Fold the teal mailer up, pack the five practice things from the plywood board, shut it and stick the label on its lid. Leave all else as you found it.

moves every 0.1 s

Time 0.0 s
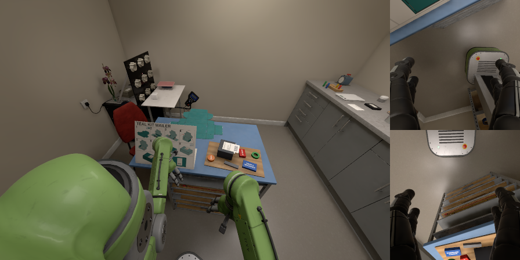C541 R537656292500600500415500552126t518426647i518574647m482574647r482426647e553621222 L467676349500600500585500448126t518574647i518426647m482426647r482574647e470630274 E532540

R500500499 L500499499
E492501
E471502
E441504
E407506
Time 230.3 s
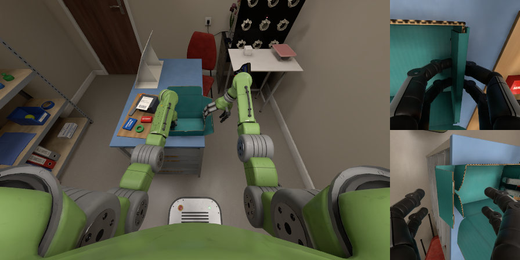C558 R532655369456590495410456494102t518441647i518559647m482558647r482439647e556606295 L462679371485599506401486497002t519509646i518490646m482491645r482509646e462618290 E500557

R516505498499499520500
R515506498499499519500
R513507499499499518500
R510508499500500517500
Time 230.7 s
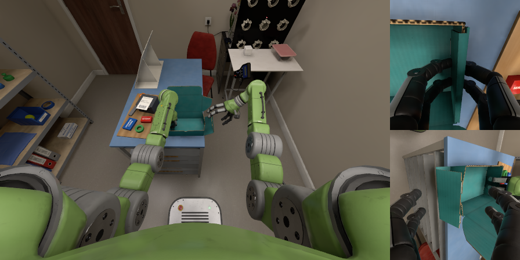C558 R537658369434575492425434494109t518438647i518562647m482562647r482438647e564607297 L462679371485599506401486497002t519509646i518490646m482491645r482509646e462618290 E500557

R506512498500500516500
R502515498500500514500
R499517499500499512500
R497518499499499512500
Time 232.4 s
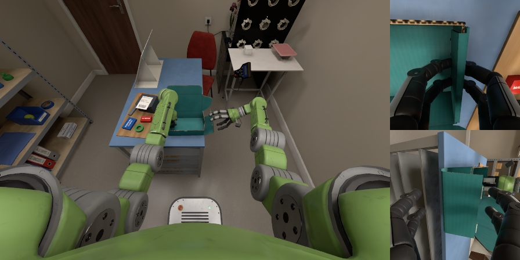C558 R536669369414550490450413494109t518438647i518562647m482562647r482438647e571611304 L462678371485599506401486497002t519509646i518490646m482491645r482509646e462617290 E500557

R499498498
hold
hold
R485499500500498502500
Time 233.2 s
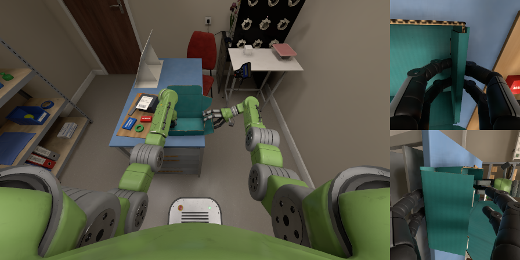C558 R525668369413547487454412493095t518444647i518555648m482555648r482443648e567611305 L462678371485599506401486497002t519509646i518490646m482491645r482509646e462617289 E500557

R485495498t500502500i500495500m500495500r500506500
R486496497500500500500t500505500i500489500m500489500r500512500
R488495498500500498500t500507501i500487501m500487501r500513501
R490495498t500511501i500483501m500483501r500519501
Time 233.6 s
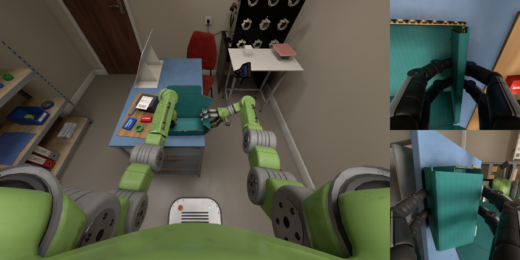C558 R520666369413548487453412493082t518449648i518548648m482545648r482448648e564612304 L462678371485599506401485497002t519509646i518490646m482491645r482509646e462617290 E500557

R490495498500500498500t500506500i500490500m500491500r500513500
R491497498501500497500t500507500i500486499m500490499r500519500
R492498499501500495500t500508500i500485499r500521500 Lt499467477i500541471m500541471
R493499498501499495500
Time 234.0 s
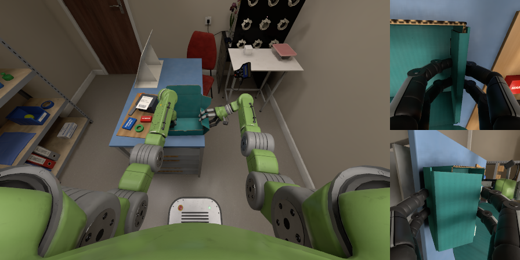C558 R518666369417554488446416493078t518451648i518545648m482538648r482448647e562613302 L461678371485599506401485497002t518509646i518490646m482491645r482509646e462617290 E500557

R493498498502499495500m500496500
R493499498501499496500
R493499498501500495500r500521500e494504498
R493500498502499492500
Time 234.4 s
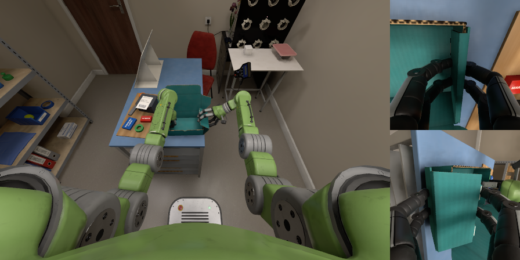C558 R517666369423562488438422492076t518452648i518544648m482537648r482449647e560613300 L461677371485599506401485496002t518509646i518490646m482491645r482509646e462617290 E500557

R492501497503499489500m500496500
R491501498503499487500
R491502498503499485500
R491502499503499484500
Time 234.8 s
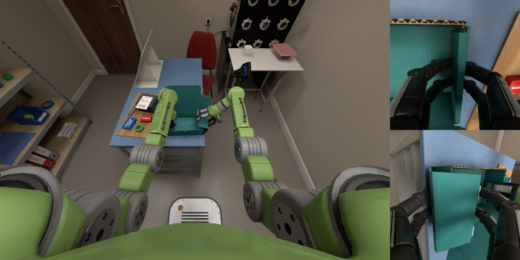C558 R515667369438578491423437489072t518454648i518542648m482535648r482451648e555614297 L462677371485599507401485496002t518509646i518490646m482491645r482509646e462617290 E500557

R491502498503500483500
R492502498503501485500
R493504497502503486500
R494505497502504487500
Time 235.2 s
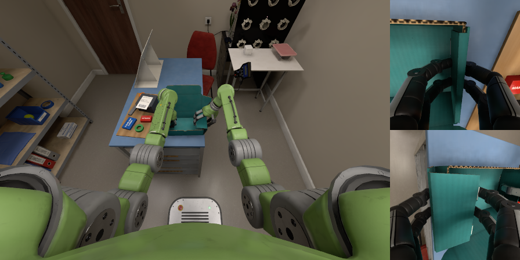C558 R513669368457590495411456491068t518456648i518540648m482534648r482454648e550614295 L462677371485599507401485497002t518509646i518490646m482491645r482509646e462617290 E500557

R495506497502504487500r500514500
R497509496502506487500m500498500
R498511495501507487500t500520496i500477494m500481494r500529494
R499509495500505492500t500521495m500480493r500528493
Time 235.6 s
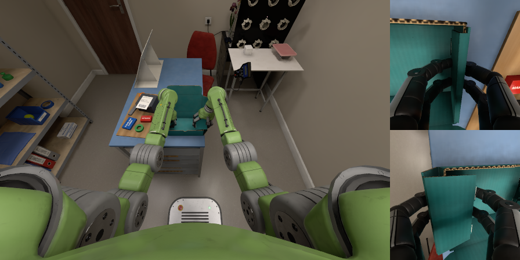C558 R513673367474597499404474498056t518461647i518534647m482529647r482461647e546615292 L462677371485599506401485497002t518509646i518491646m482490645r482509646e462617290 E500557

R499504497500502497500t500520495i500479494m500482494r500527493
R498500499t500512498i500488498m500492498r500518497
Rt500506500i500500501m500504502r500510499
Rt500503500i500505502m500509503r500506500 Lt500466476i500540472m500541470
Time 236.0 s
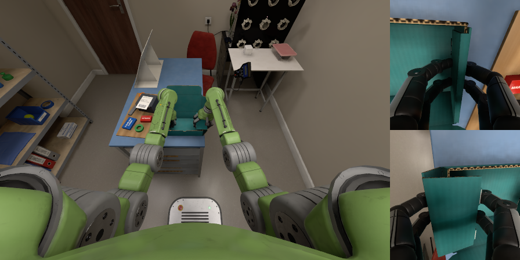C558 R513674367476597500403476499048t518464646i518528646m482525645r482464646e545616291 L461677371485599506401485497002t518509646i518491646m482490645r482509646e462617290 E500557

Rt500502500i500506501m500509502r500504500
Rt500501500i500504501m500506501r500502500
Rt500501500i500502500m500504500r500501500
Rt500501500m500503500r500501500
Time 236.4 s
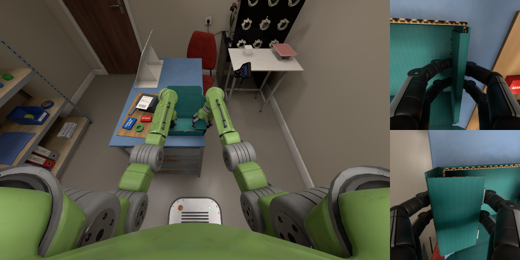C558 R513674367475597500403475499057t518462646i518536647m482533647r482462646e545616292 L462677371485599506401485497002t518509646i518491646m482490645r482509646e462617290 E500557

Rt500501500m500503500r500501500
Rt500503500i500496500m500499500r500504500
Rt500507499i500491499m500493499r500509499
Rt500509499i500488498m500489498r500513498
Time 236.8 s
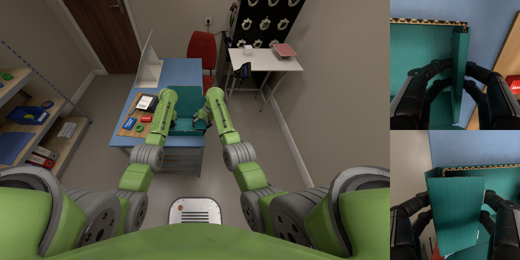C558 R513674367475597500403475499055t518463646i518533646m482531646r482462646e545616292 L462677371485599506401485497002t518509646i518491646m482490645r482509646e462617290 E500557

Rt500505499i500494499m500495499r500508499
R497499498500500502500t500501500i500502500m500504500r500501500
R494497498t500500501m500506501r500500501
R494496498500500502500t500499500i500504501m500506501r500499500
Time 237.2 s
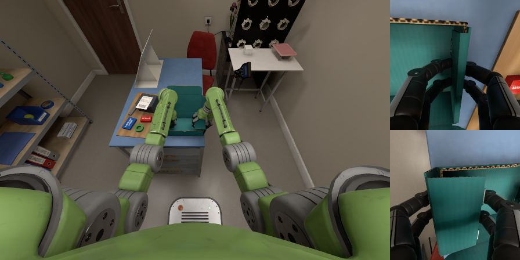C558 R512673367474597500403474499059t518460647i518535646m482532646r482460647e545616291 L462677371485599506401485497002t518509646i518491646m482490645r482509646e462617290 E500557

R495496498500500502500t500501500r500501500
R495496499500500503500t500501499i500501500m500503500r500501499
R495495499500500504500t500497500i500506500m500507500r500497500
R495494500500498507500t500491500i500514500m500515501r500491500
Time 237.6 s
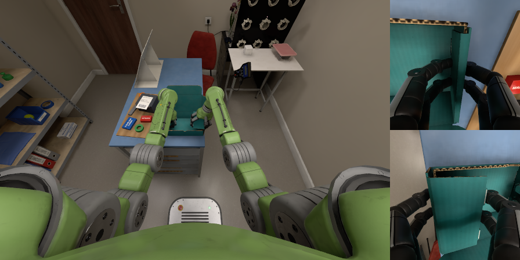C558 R510672367470595500405470499069t518455647i518540647m482538646r482454647e545615291 L462677371485599506401485497002t518509646i518491646m482490645r482509646e462617290 E500557

R496492500500497510500t500496500i500510500m500509500r500496500
R497492501500496512500t500493500i500510500m500510500r500493500
R498492500500497512500t500493499i500506499m500508499r500493499
R501492500499498513500t500493500i500504500m500507500r500494500
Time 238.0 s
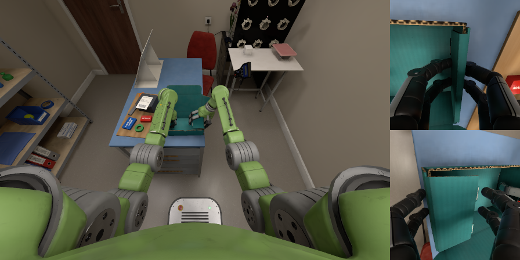C558 R508669367456590498411456494092t518444646i518552647m482550647r482443646e547615292 L462677371486599506401486497002t518509646i518490646m482490645r482509646e462617290 E500557

R503491499499499515500t500496500 L501499499500500500500
R505491499499500516500t500499500
R505493498500500514500t500506500r500501501
R505496498500500510500t500515500i500490500m500490500r500512501
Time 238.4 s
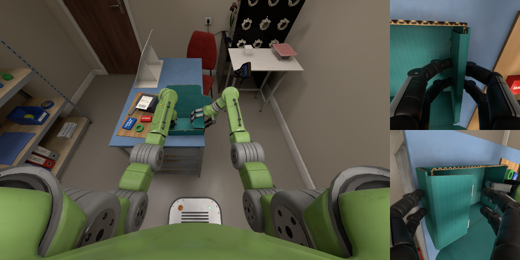C558 R510665367439579496421439495094t518442646i518553647m482553647r482440646e552616292 L462677371486599506401486497002t518509646i518490646m482490645r482509646e462617290 E500557

R505499498499500507500t500514501r500513502
R505501499499500505500r500512501
R505501499500500505500t500507500i500496500m500495500r500508501
R505501499500500505500t500506500i500497500r500507500
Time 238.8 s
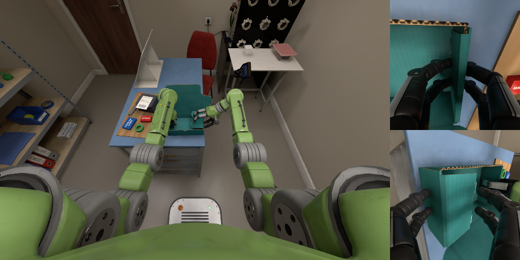C558 R512666367433574496426433495074t518453647i518543647m482543647r482450647e555616292 L462677371486599506401486497002t518509646i518490646m482490645r482509646e462616290 E500557

R505501498500500504500t500506500i500496500m500496500r500507500
R504501498t500507500i500495500m500495500r500508500
R503502498500500501500t500508499i500494499m500494499r500508499
R503503499t500508499i500493499m500493499r500509499
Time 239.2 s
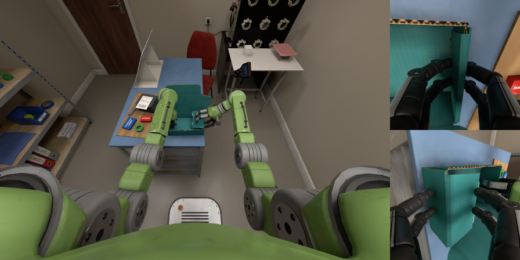C558 R514667367431572496428431495062t518459646i518537646m482537646r482456647e556617292 L462677371486599506401486497002t518509646i518490646m482490645r482509646e462617290 E500557

R502503499t500508499i500493499m500493499r500509499
R501501499t500508499i500493499m500493499r500509499
Rt500508499i500494499m500494499r500509499
Rt500507500i500494500m500494500r500509500
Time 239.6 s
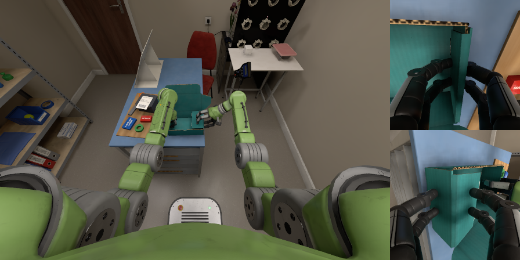C558 R514667367431572496428431495048t518466646i518530645m482530645r482463646e556617293 L462677371486599506401486497002t518509646i518490646m482490645r482509646e462617290 E500557

Rt500507500i500495500m500495500r500508499
Rt500507500i500495500m500495500r500508499
Rt500507499i500495499m500495499r500508499
Rt500507499i500495499r500508499
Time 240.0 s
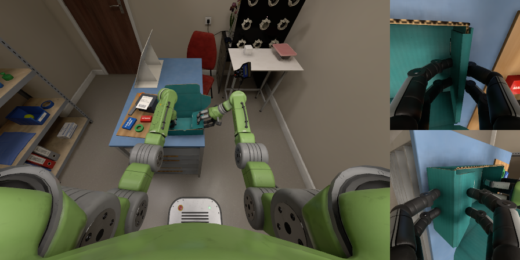C558 R514667367431572496428431495040t518470646i518526645m482525645r482466646e556617293 L462677371486599506401486497002t518509646i518490646m482491645r482509646e462617290 E500557

hold
Rm500498500
Ri500498500
Ri500499500m500500501r500505499
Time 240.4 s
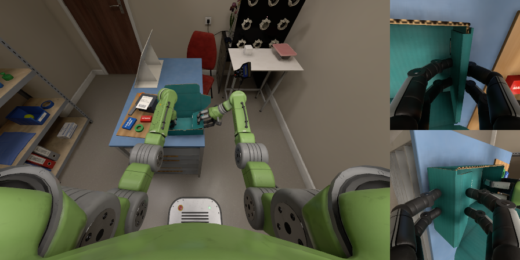C558 R515667367431573496428431495038t518471646i518525645m482524645r482467646e556617293 L462677371486599506401486497002t518509646i518490646m482491645r482509646e462617290 E500557

Rt500503500i500501501m500502501r500503500
Rt500502500i500502500m500503500r500501500
R497499498500501498500t500501500i500501500m500501500
R496501498500502493500t500501500i500499500m500499500r500501500
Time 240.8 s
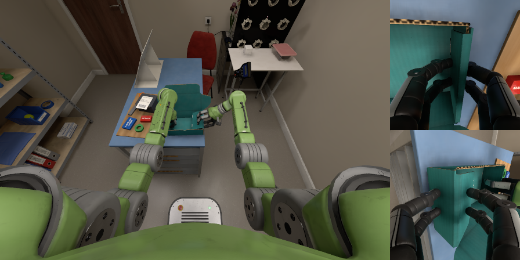C558 R514667367433574496426433496041t518469646i518526646m482526646r482466646e556617292 L462677371486599506401486497002t518509646i518490646m482490645r482509646e462617290 E500557

R494502498500503487500t500500499i500500499m500499500r500499500 Lt501466476i499540473r499458468
R493503497501503485500t500500499i500501500m500501500
R494503497501503484500i500501500m500501500
R496504498501502486500t500503500
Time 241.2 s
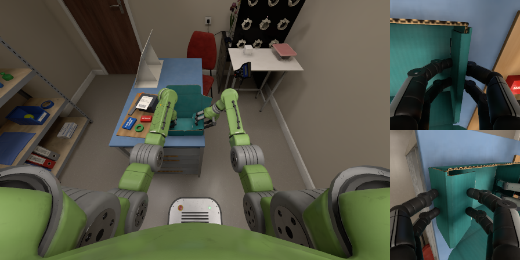C558 R513669367450586499414450498045t518466646i518527645m482526646r482464646e552617290 L462677371486599506401486498002t519509646i518490646m482490645r482509646e462617290 E500557

R497504499500501487500t500504500i500496500m500495500r500506500
R497505499500500487500t500506499i500493499m500492499r500509499
R497506499500500487500t500507499
R498508498500500486500t500507499i500494499r500508499
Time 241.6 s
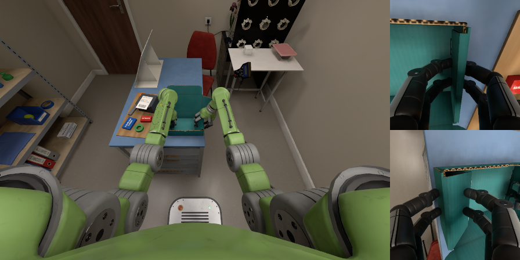C558 R513672367466594500406466499037t518469646i518521645m482521645r482468646e548616291 L462677371486599506401486498002t519509646i518490646m482490645r482509646e462617290 E500557

R499509498500501487500t500507499r500508499
R500509498500500491500t500507499i500496500m500496499r500508499
R501509498500500495500t500507499i500495499m500494499r500508499
R501509498t500507499i500493499m500493499r500509499
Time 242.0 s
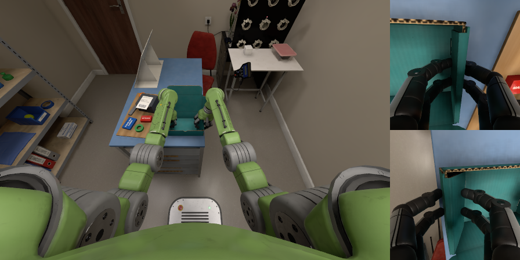C557 R514675367477597500403477499026t518474645i518517644m482516644r482474645e545616292 L462677371486599506401486498002t519509646i518490646m482490645r482509646e462617290 E500557

R501509498500500498500t500508498i500492498m500492498r500510498
R502508498500500500500t500509498i500492498m500492498r500510498
R502506498t500509498i500492498m500492498r500511498
R502506498t500509499i500492498m500492498r500511498
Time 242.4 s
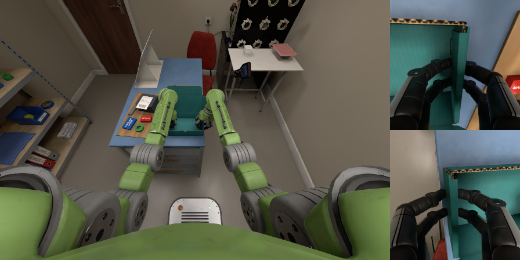C557 R515677368477597500403477499012t518481644i518509642m482509643r482481644e545617292 L462677371485599506401486497002t519509646i518490646m482490645r482509646e462617290 E500557

R502505498500500502500t500509499i500492498m500492498r500512498
R501503498501500502500t500509498i500491497m500491498r500512497
R501502497503500502500t500509497i500491496m500491497r500513496
R501501497504500502500t500509497i500488495m500488495r500513496
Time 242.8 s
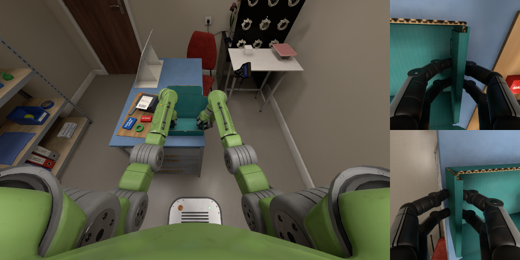C557 R516677367475597503403475498005t518485644i518506642m482506643r482485643e546618290 L462677371486599506401486498002t519509646i518490646m482490645r482509646e462617290 E500557

R502500497504500502500t500510497i500487494m500487494r500514495
R502499497504500502500i500486493m500486493r500515494
R502499498504500502500t500511496i500484492m500484492r500516494
Ri500483491m500483491r500517493
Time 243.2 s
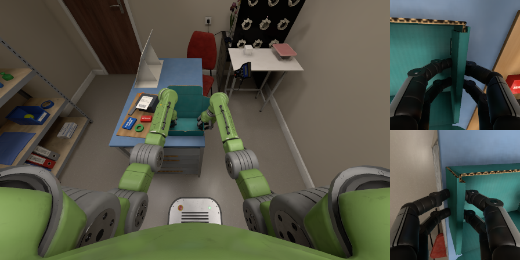C558 R517677367473596508404473497005t518486644i518507643m482507644r482486644e547620286 L462677371486599507401486498002t519509646i518490646m482490645r482509646e462617290 E500557

R501500499t500512495i500481490m500481490r500518492
R501502499i500480489m500480488r500519491
R501504499502500500500t500513494i500479488m500479487r500520490
R501506498t500514494i500478488m500478487r500521490
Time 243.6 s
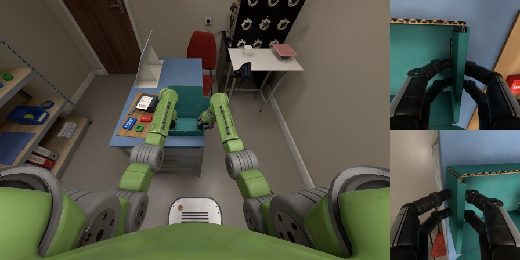C557 R517677367473596509404473496004t518487643i518507643m482507644r482486644e548621286 L462677371486599507401486498002t519509646i518490646m482490645r482509646e462617290 E500557

R501507498i500477487m500477486r500522489
Rt500515494i500476486m500475485r500523489
Rt500515493i500475485m500474484r500524488
Rt500516493i500474484m500473483r500525487
Ri500473483m500472481r500526486
Rt500517492i500472482m500471480
Rt500518492i500471482m500470480r500528485
Ri500471481
Rt500517492i500472482m500471480r500526485
Rt500516493i500472483m500472481r500525486 Lt499466475
Ri500473484m500472482r500525487
Rt500515493m500473482r500524487
Rr500524488 L500499500
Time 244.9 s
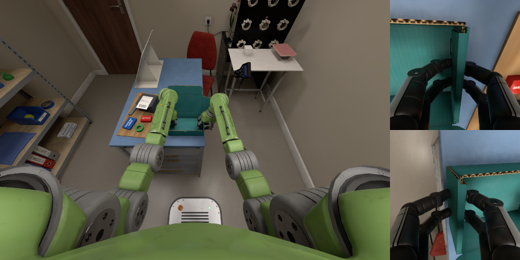C557 R517677368473596509404473496003t519487643i518507642m482507644r482487644e548621286 L462677371486599506401486497002t518508645i518490646m482490645r482509646e462617291 E500557

L500497500
R500506498 L500496500t500478487i500527486m500528485r500472484
Rt500514494i500474485m500473483r500523488 Lt500496498i500505498m500506498r500495498
Lt500501500i500499500m500499500r500501500
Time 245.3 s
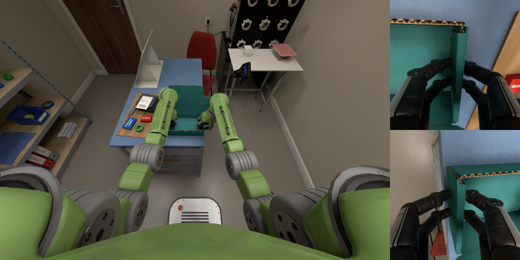C557 R517677368473596509404473496003t519487643i518507642m482507644r482487644e547621286 L462676371486599507401486497005t518510646i518489647m482489646r482510646e462616291 E500557

Lt500501500r500501500
Lt500501500i500499500m500499500r500501500
Lt500502499i500499499m500499499r500502499
Lt500508500i500493500m500493500r500509500
Lt500511500i500488499m500488500r500512500
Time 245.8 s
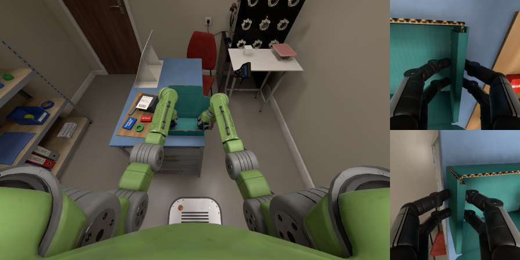C557 R517677368473596509404473496004t519487643i518507642m482507644r482487644e547621286 L462676371486599506401486497016t518516646i518484647m482484646r482515646e462616291 E500557

Lt500509501i500490500m500488501r500510501
Li500495500m500495500
L500500499r500502500
Lm500501500
L499492499
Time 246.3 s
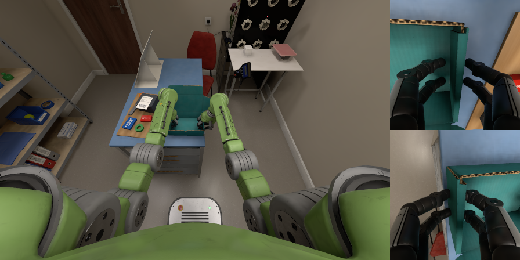C557 R517677368473596509404473496004t519487643i518507642m482506644r482487644e548621286 L462676371486599506401486497030t518522647i518477646m482476646r482523647e462616291 E500557

L499471499501501498500
L500455498501501496500t500496500i500504500m500503500r500496500
L505453498501500494500t500495500m500504500r500495500
L512462499501499491500t500495500i500505500m500504500
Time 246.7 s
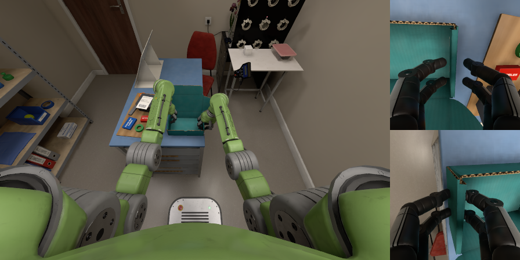C557 R517677368473596509404473496004t519487643i518507642m482506644r482487644e548621286 L463662371490599508400491497024t518519647i518479646m482478646r482520647e461611290 E500557

L522475501501497487500t500496500i500505500m500504500r500495500
L529486502501496483500t500497500i500505500m500504500r500496500
L533493503502496481500i500503500m500504500
L533498504502496480500t500496498i500506498m500505498r500494498
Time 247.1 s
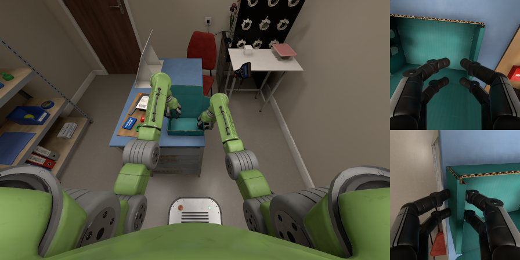C557 R517677368473596509404473496004t519487643i518507642m482506644r482487644e547621286 L474654372511599511401512493015t518515647i518484646m482483646r482516647e461608290 E500557

L532503506502495480500t500499500i500501500m500500501r500499500
Rt500513495m500473482 L530506509502495480500m500501500
L529508510502495479500t500502501i500498501m500500501r500502501
L529508511502495480500
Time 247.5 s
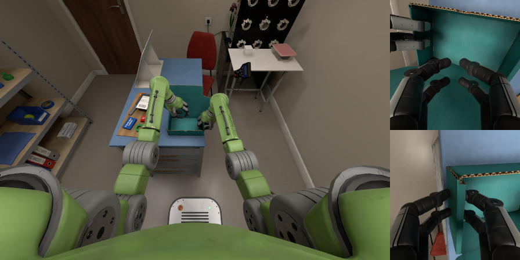C557 R517677368473596509404473496004t519487643i518507642m482506644r482487644e547621286 L487656376537592515409539487012t518514646i518486646m482484646r482514646e460610290 E500557

L529509511502495481500
L529509510503496483500
L529508507502497487500
L530507505502498492500
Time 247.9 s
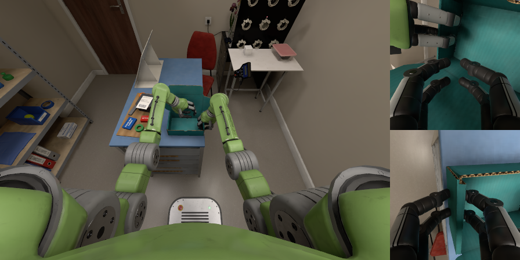C557 R517677368473596509404473496004t519487643i518507642m482506644r482487644e548621286 L500659380556581520421559483014t518515647i518485646m482485646r482515647e460613290 E500557

L532506503501499496500
R500506498501500501500 L528504501
L515502500
hold
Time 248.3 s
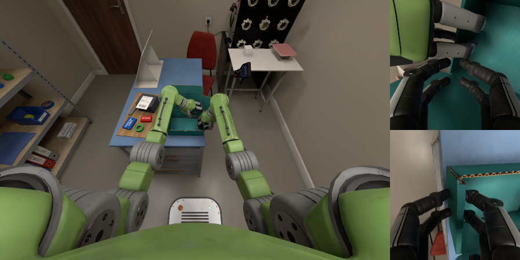C557 R517677368473596510404473496004t519487643i518507642m482506644r482487644e547621286 L510661381558579521423561483014t518515647i518485646m482485646r482515647e463614291 E500557

L500500500
hold
L500502500
L502507501499500502500
